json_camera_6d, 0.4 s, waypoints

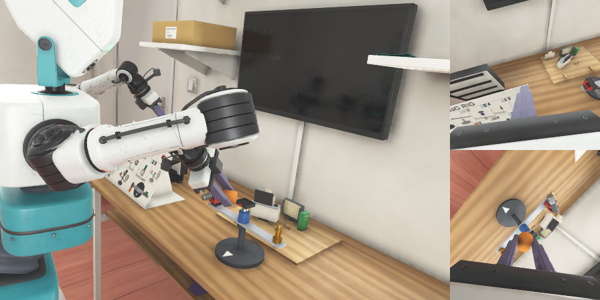R 8 133 973, 44 62 65, 13 -76 64, 36. L -216 -97 1315, 48 67 57, 54 29 -79, 0. Base. Camera 600, 9 -96 -26
{"right": {"position": [0.008, 0.133, 0.973], "rotation": [-0.888, 0.201, 0.414, 0.126, -0.759, 0.639], "gripper": 0.036}, "left": {"position": [-0.216, -0.097, 1.315], "rotation": [0.695, -0.686, 0.216, 0.536, 0.295, -0.791], "gripper": 0.000}, "base": [0.000, 0.000, 0.000]}

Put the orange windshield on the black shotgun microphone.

{"right": {"position": [-0.079, 0.135, 1.033], "rotation": [-0.916, 0.400, -0.034, -0.337, -0.721, 0.606], "gripper": 0.026}, "left": {"position": [-0.216, -0.097, 1.315], "rotation": [0.695, -0.686, 0.216, 0.536, 0.294, -0.792], "gripper": 0.000}, "base": [0.000, 0.000, 0.000]}
